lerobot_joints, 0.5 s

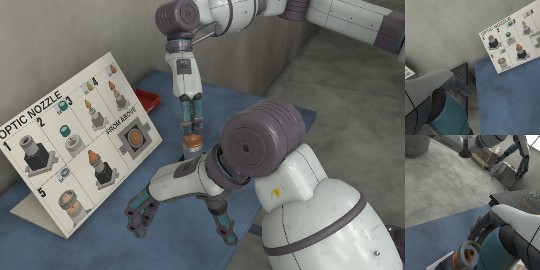R joints 133 27 -84 86 123 -74 -49, 737 63 986, -1 0 -100, -28 96 0, 49, tips 21 23 153, 34 92 154, 8 93 154. L joints 83 73 -6 114 76 -101 25, 626 497 1096, 0 0 -100, -100 0 0, 119, tips 21 14 152, 30 -130 154, 6 -130 154. Torso joints 276. Base. Camera 465 975 1674, 21 -76 -61, -97 -24 -3
{"right_j1.pos": 132.8, "right_j2.pos": 27.1, "right_j3.pos": -84.3, "right_j4.pos": 85.8, "right_j5.pos": 122.8, "right_j6.pos": -74.2, "right_j7.pos": -48.8, "right_grip.pos": 41, "right_thumb_x.pos": 21.0, "right_thumb_y.pos": 22.8, "right_thumb_z.pos": 153.0, "right_index_x.pos": 33.6, "right_index_y.pos": 92.1, "right_index_z.pos": 154.2, "right_middle_x.pos": 8.2, "right_middle_y.pos": 92.5, "right_middle_z.pos": 154.1, "left_j1.pos": 83.5, "left_j2.pos": 73.0, "left_j3.pos": -5.7, "left_j4.pos": 113.7, "left_j5.pos": 76.3, "left_j6.pos": -101.1, "left_j7.pos": 24.7, "left_grip.pos": 100, "left_thumb_x.pos": 21.4, "left_thumb_y.pos": 13.5, "left_thumb_z.pos": 151.9, "left_index_x.pos": 29.9, "left_index_y.pos": -129.6, "left_index_z.pos": 153.6, "left_middle_x.pos": 5.8, "left_middle_y.pos": -130.1, "left_middle_z.pos": 154.5, "t1.pos": 276.1, "forward.pos": 0.0, "left.pos": 0.0, "turn_left.pos": 0.0}

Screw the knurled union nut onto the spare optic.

{"right_j1.pos": 131.4, "right_j2.pos": 26.1, "right_j3.pos": -85.1, "right_j4.pos": 84.5, "right_j5.pos": 123.4, "right_j6.pos": -75.1, "right_j7.pos": -54.0, "right_grip.pos": 29, "right_thumb_x.pos": 23.3, "right_thumb_y.pos": 51.0, "right_thumb_z.pos": 146.8, "right_index_x.pos": 32.0, "right_index_y.pos": 77.7, "right_index_z.pos": 151.3, "right_middle_x.pos": 8.0, "right_middle_y.pos": 79.3, "right_middle_z.pos": 150.6, "left_j1.pos": 83.7, "left_j2.pos": 73.0, "left_j3.pos": -5.6, "left_j4.pos": 113.6, "left_j5.pos": 76.5, "left_j6.pos": -101.2, "left_j7.pos": 24.7, "left_grip.pos": 100, "left_thumb_x.pos": 21.4, "left_thumb_y.pos": 13.5, "left_thumb_z.pos": 151.9, "left_index_x.pos": 29.9, "left_index_y.pos": -129.6, "left_index_z.pos": 153.6, "left_middle_x.pos": 5.8, "left_middle_y.pos": -130.1, "left_middle_z.pos": 154.5, "t1.pos": 274.7, "forward.pos": 0.1, "left.pos": -0.1, "turn_left.pos": 0.0}
